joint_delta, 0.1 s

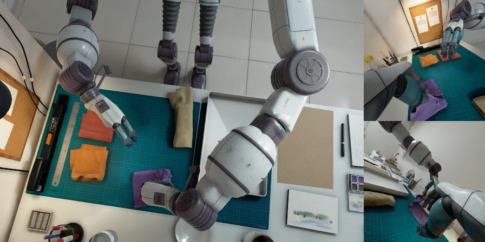R joints 30 29 -9 116 62 -52 -31, 667 -135 118, 36 37 -86, 59 62 51, 50, tips 21 23 153, 30 93 155, 6 93 155. L joints 98 21 -83 56 113 -69 -50, 824 5 106, -25 0 -97, -15 99 4, 0, tips 21 -46 154, 30 -64 155, 5 -61 154. Torso joints 466. Base. Camera 871 78 1038, -29 -3 -96, -14 99 1

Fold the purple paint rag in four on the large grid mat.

R499500500499501501499501t500500500i500500500m500500500 L521473463482483499532500t503478492i498515494m501503498 B500500500
